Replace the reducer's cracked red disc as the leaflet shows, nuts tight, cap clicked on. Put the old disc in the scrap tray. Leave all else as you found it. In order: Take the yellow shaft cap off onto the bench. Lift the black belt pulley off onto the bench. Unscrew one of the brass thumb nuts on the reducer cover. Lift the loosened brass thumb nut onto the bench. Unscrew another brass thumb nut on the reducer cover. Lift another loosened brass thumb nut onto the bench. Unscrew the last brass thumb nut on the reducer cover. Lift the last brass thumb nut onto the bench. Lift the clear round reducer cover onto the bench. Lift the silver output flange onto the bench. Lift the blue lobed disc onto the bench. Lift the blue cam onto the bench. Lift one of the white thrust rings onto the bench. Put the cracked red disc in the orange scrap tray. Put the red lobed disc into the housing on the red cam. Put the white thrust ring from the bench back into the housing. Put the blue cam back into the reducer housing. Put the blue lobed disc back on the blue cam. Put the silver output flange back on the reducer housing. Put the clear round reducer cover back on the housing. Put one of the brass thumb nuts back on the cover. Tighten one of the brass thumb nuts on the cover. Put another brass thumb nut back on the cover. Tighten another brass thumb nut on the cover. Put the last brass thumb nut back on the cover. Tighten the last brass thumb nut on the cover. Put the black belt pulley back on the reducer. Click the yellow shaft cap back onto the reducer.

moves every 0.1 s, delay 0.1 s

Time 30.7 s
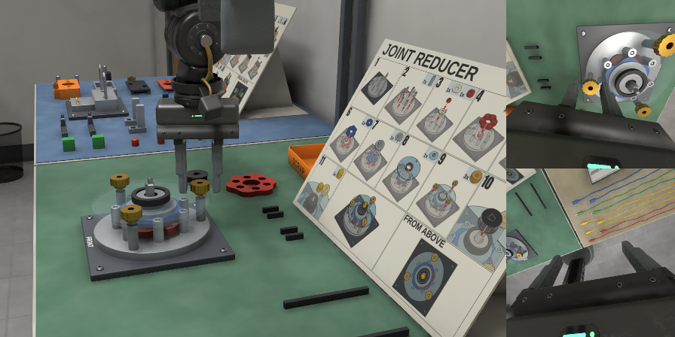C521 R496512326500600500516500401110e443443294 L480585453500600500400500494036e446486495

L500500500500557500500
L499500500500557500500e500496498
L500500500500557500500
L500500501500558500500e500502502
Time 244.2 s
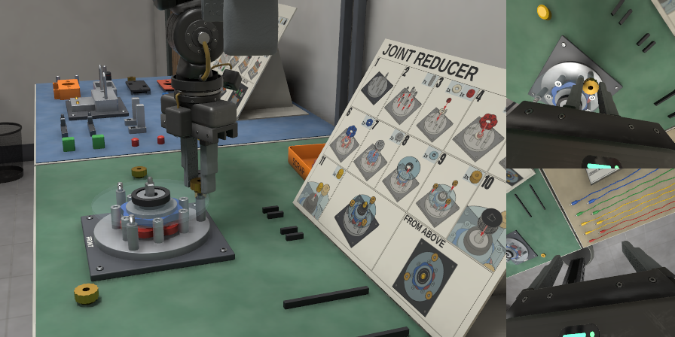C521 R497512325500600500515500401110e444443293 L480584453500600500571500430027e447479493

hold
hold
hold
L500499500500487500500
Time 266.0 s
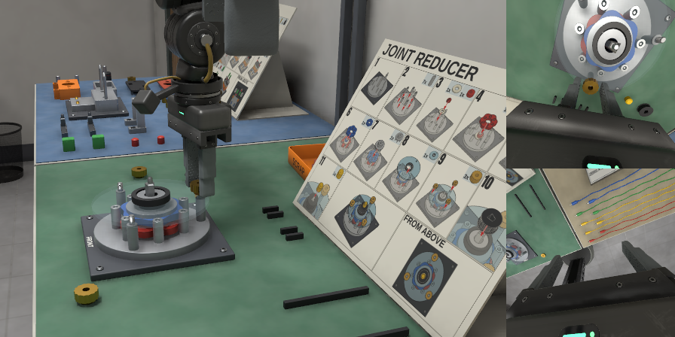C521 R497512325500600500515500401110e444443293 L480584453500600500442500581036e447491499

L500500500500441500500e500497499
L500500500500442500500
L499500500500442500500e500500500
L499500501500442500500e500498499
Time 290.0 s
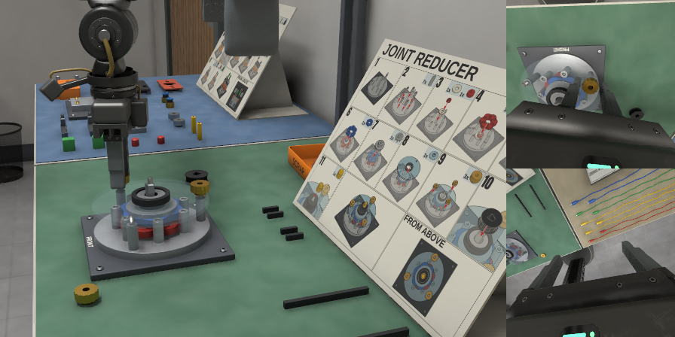C521 R497512325500600500515500401110e444443293 L450584459500600500483500599035e438487512

L500500500500446500500e500500500
L500500500500446500500
L500500500500446500500
L499500500500446500500
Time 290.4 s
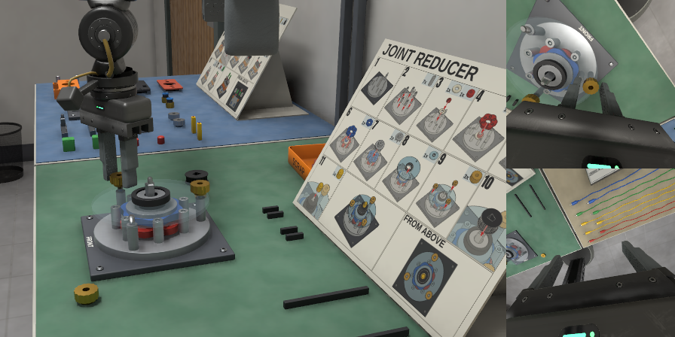C521 R497512325500600500515500401110e444443293 L450584459500600500419500559035e439487512

L500500500500446500500e500500500
L500500500500446500500
L500499500500446500500
L499500500500446500500
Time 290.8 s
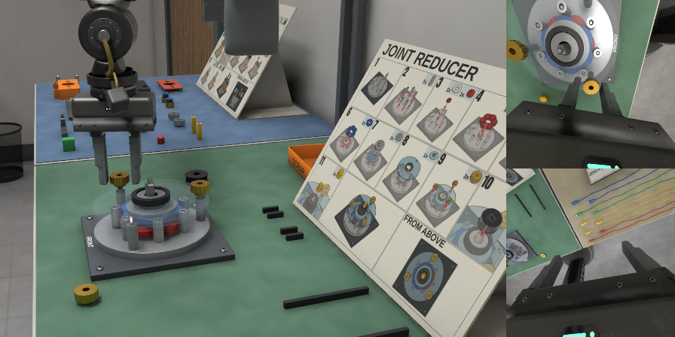C521 R497512325500600500515500401110e444443293 L450584459500600500401500484035e439488513

L500500500500446500500e500500500
L500500500500447500500
L500499500500450500464
L500500500500468500500
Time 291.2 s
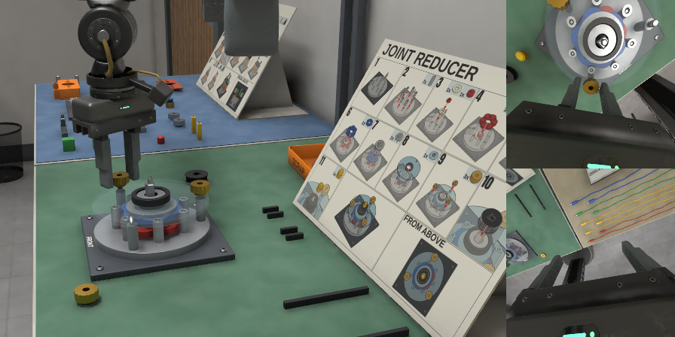C521 R497512325500600500515500401110e444443293 L450584459500600500440500420035e439489513

L500500500500487500500
hold
L500500500500504500500
L500500500500523500500e500496500
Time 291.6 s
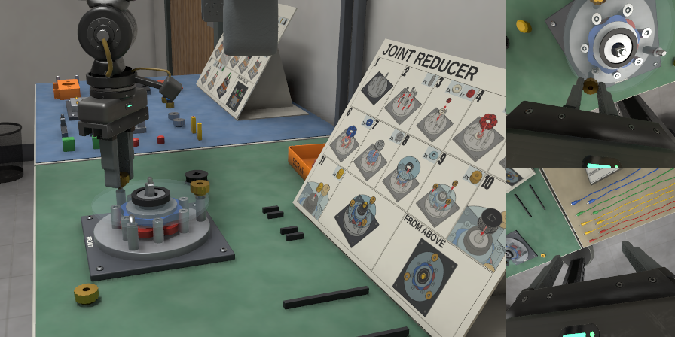C521 R497512325500600500515500401110e444443293 L450584459500600500466500406026e439489513

L500500500500544500500
L500500500500556500500
L500500500500559500500
L500500500500559500500e500497499
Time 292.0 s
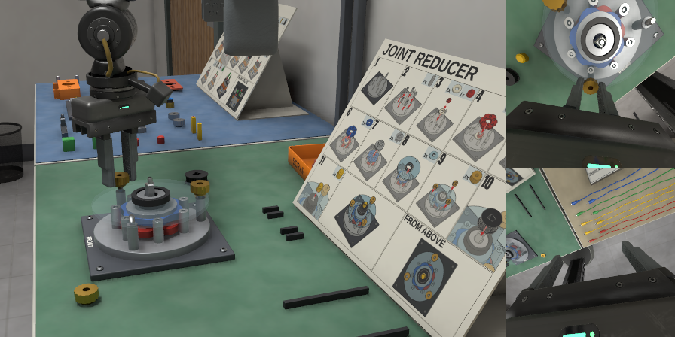C521 R497512325500600500515500401110e444443293 L450584459500600500424500435026e439489513

L500500500500558500500
L500500500500558500500
L500500500500558500500e500497500
L500500500500559500500
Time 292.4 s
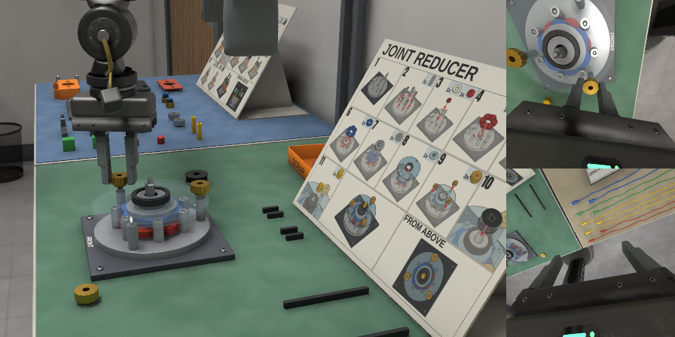C521 R497512325500600500515500401110e444443293 L450584459500600500401500513026e439488513

L500500500500559500500
L500500500500558500500e500498500
L500500500500558500500
L500500500500559500500
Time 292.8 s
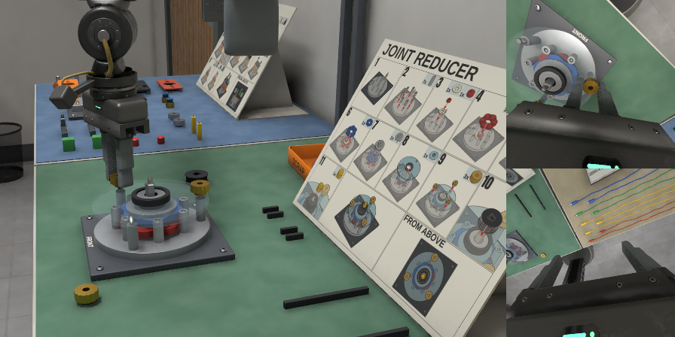C521 R497512325500600500515500401110e444443293 L450584459500600500444500583026e439487512

L500500500500558500500e500498499
L500500500500558500500
L500500500500559500500
L500500500500558500500e500498500
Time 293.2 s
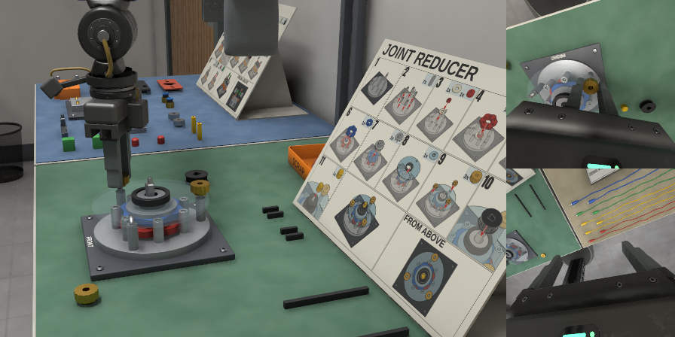C521 R497512325500600500515500401110e444443293 L450584459500600500524500597026e439487512

L500500500500558500500
L500500500500558500500
L500500500500558500500e500497499
L500500500500559500500
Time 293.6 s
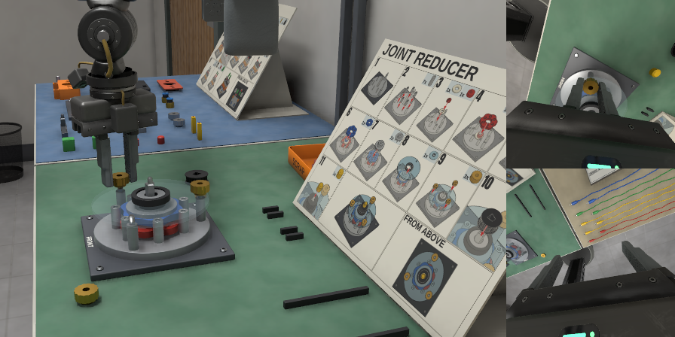C521 R497512325500600500515500401110e444443293 L450584459500600500588500548026e439486512

L500500500500559500500
L500500500500558500500e500498500
L500500500500559500500
L500500500500558500500
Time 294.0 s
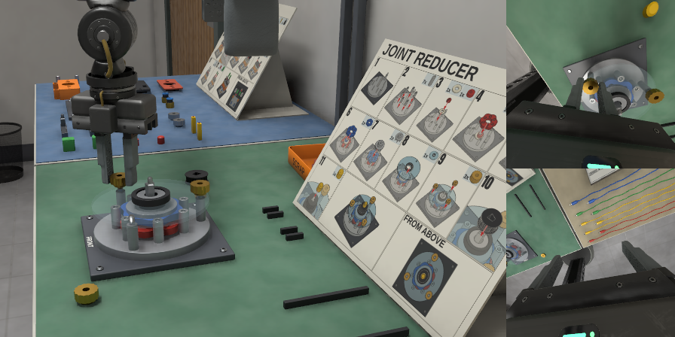C521 R497512325500600500515500401110e444443293 L450584459500600500594500466026e439485511

L500500500500554500500e500498499
L500500500500535500500
L500500500500514500500
hold
